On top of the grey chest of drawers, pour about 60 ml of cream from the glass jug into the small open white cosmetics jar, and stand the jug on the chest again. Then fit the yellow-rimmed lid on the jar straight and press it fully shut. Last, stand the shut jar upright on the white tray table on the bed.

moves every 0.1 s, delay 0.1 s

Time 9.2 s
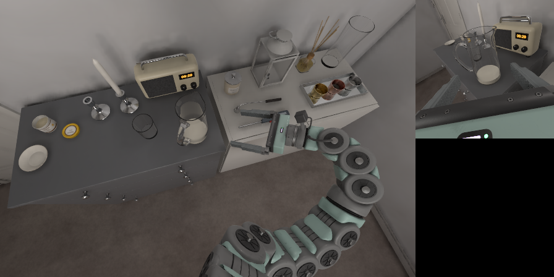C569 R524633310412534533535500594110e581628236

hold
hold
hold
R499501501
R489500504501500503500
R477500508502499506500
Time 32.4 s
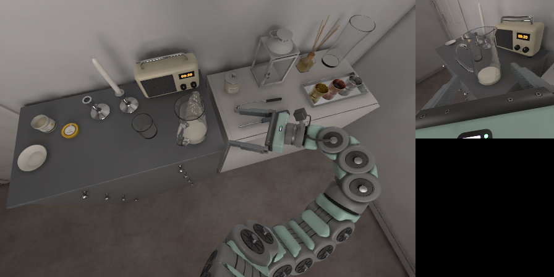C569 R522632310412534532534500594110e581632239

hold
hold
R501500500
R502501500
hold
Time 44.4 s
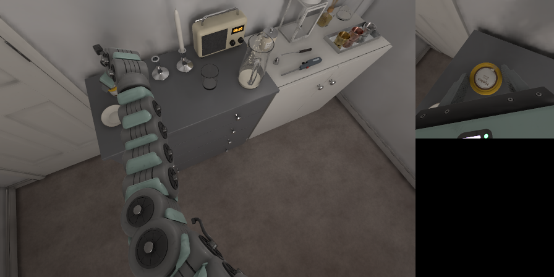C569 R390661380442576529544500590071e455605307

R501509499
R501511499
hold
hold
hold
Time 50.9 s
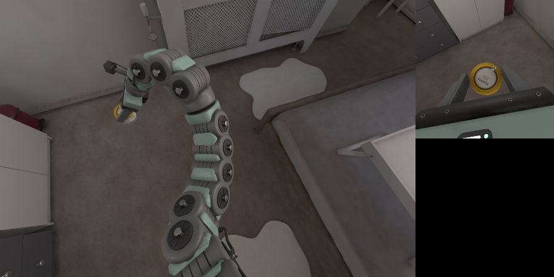C569 R420641331436577495493500600071e493611301

B466451416
B466451417
B467452418
B468453420
B468454422
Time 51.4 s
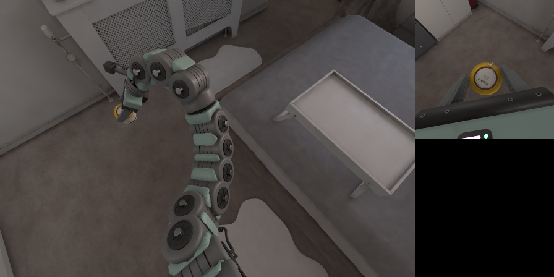C569 R420641331436577495493500600071e494611301

B469455423
B470456425
B471457428
B472459431
B473461433
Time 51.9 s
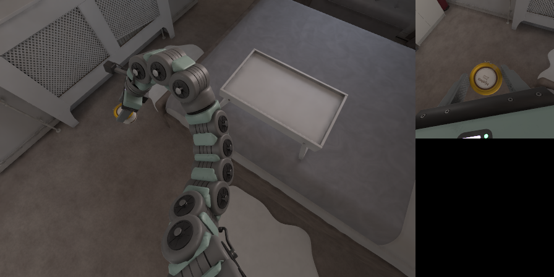C569 R420641331436577495493500600071e495611301

B473464435
B472467438
B472469442
B475470445
B478471448
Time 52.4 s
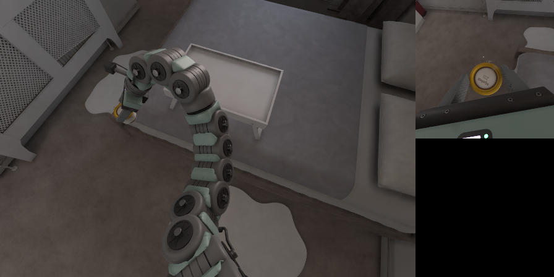C569 R420641331436577495493500600071e496611302

B481472452
B483473456
B484475459
B486478463
B488481467
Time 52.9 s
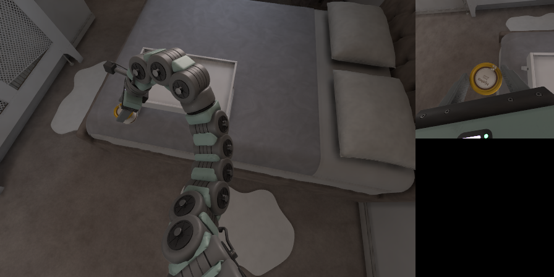C569 R420641331436577495493500600071e498611301

B489483471
B490485476
B492487480
B494490484
B496493488
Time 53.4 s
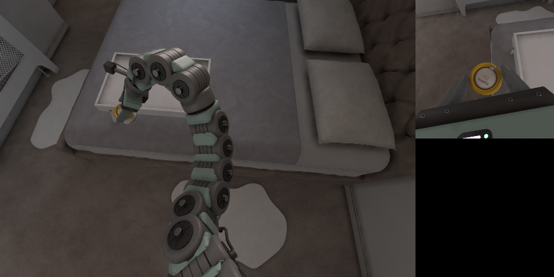C569 R420641331436577495493500600071e499611301

B498495492
hold
hold
hold
hold
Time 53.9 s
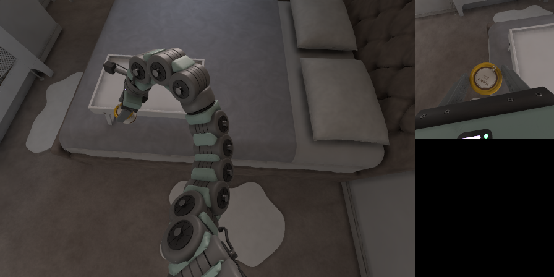C569 R420641331436577495493500600071e501611301

hold
R500499504500502500500
R499500509500504500500
R498500516500508500500
R497501523500512500500
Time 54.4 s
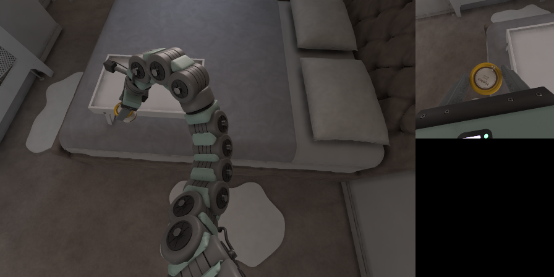C569 R420641334436577498497500600071e500611301

R498503529500515500500
R498504533500517500500
R498505535501518500500e490505501
R498507536501518500500
R499509536501518500500
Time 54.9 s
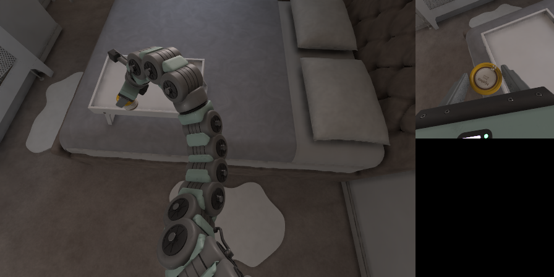C569 R418643350438577516525500597071e496611301

R500510536501519500500e486506499
R501512536501519500500e485510500
R502514536500518500500
R502516536500518500500
R504517536501519500500
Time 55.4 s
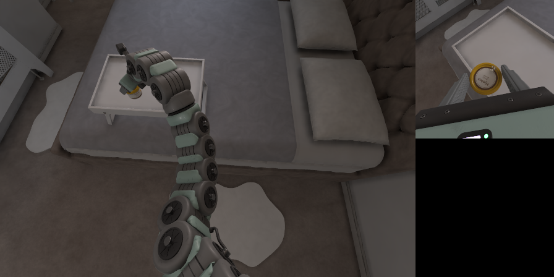C569 R419650369446577534555501584071e487614301

R505521534501518500500
R504524532501517500500
R503529523501512500500
R501532512501507499500
R502530505
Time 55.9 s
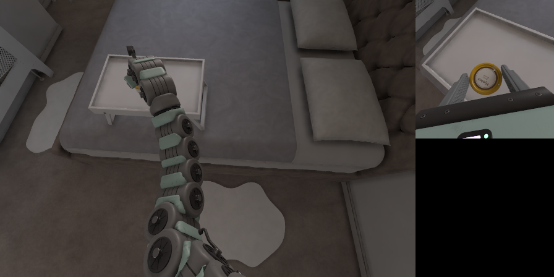C569 R421663384457577548575501567071e476617300

R500522501500501500500
R501514501
R501509501
R500505500
hold
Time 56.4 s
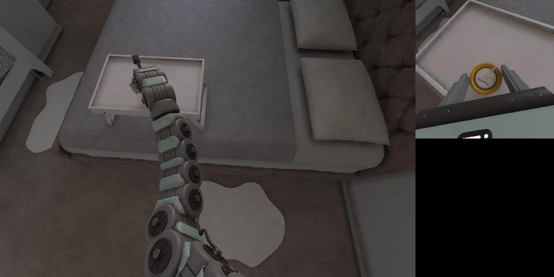C569 R421673385458577549576500565071e474623299

hold
hold
hold
R500502500
R500504500
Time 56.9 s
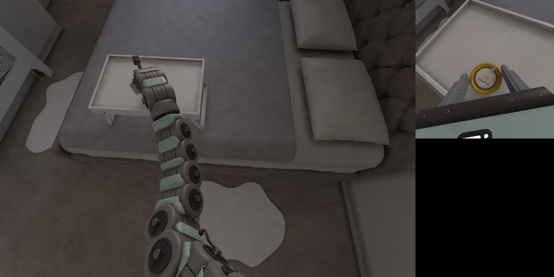C569 R421673385458577548576500565071e474623299

R500505500
R500505500
R500505500
R500505500
R500505500
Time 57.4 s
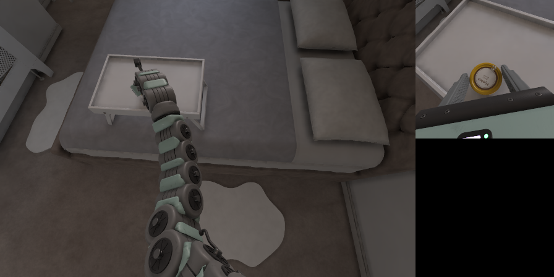C569 R421676385458577548576500565071e474625299

R500505500
R500505500
R500504501
R500504501
R500499500
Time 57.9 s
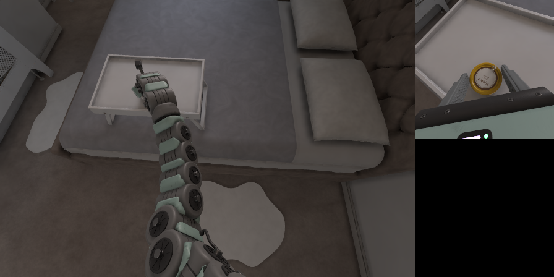C569 R421679385458576549576500565071e474626298

R501499499
hold
hold
hold
hold
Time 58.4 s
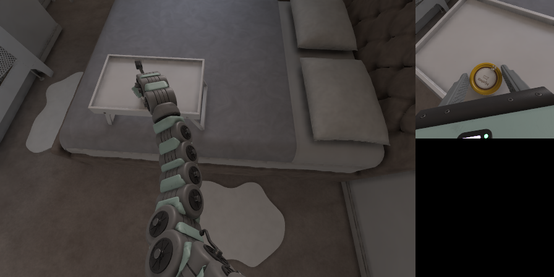C569 R421679385458577548576500565071e474626298

R500500501500500500519
hold
hold
hold
hold
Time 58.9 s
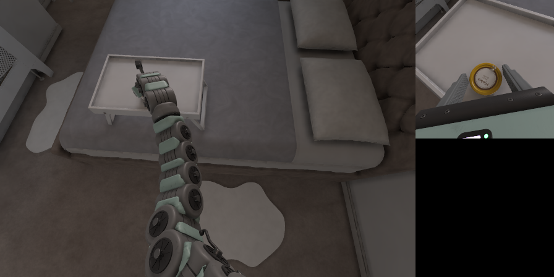C569 R421679385458577548576500565081e474626298

hold
hold
R502497499
R503492497
R506484494
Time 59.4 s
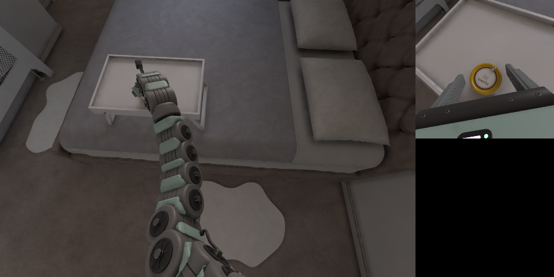C569 R421677385458577549576500565090e474626298

R509476490
R512468486500500500500
R514463484e529490500
R516462482e531490502
R518463481
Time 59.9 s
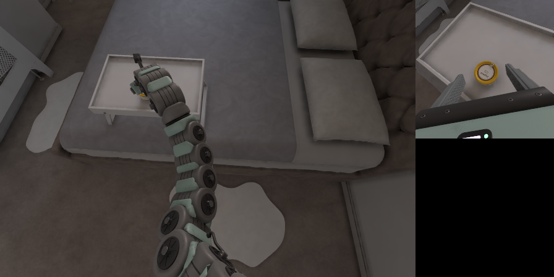C569 R427663378458576549576499565090e485622297

R516466482
R515470485
R511477489
R507484493
R503492496
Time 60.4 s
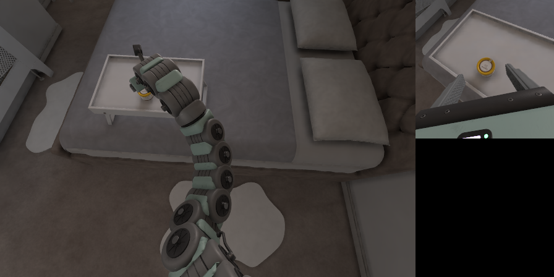C569 R434648370458576549576499565090e498615296

Re498505504
hold
hold
hold
hold
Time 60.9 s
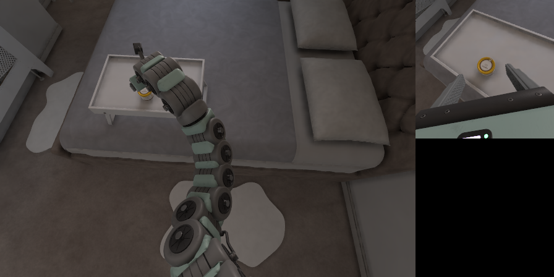C569 R435646369458577549576500565090e498616297

hold
hold
hold
hold
hold
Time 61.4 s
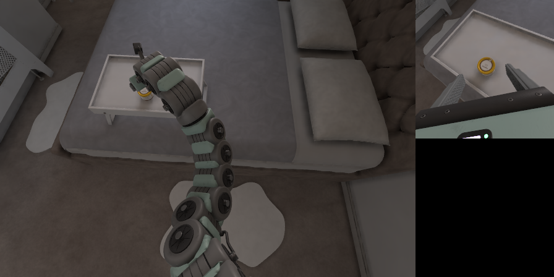C569 R435646369458577549576500565090e498616297

hold
hold
hold
hold
hold
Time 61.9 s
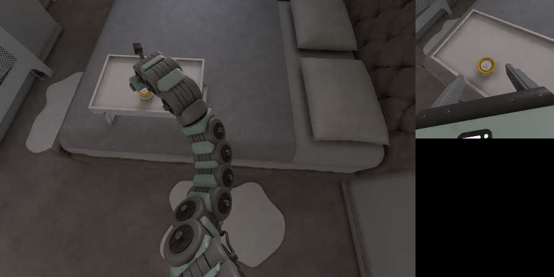C569 R435646369458577549576500565090e498616297

hold
hold
hold
hold
hold
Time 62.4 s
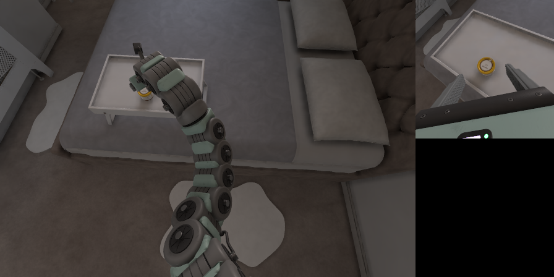C569 R435646369458577549576500565090e498616297

done
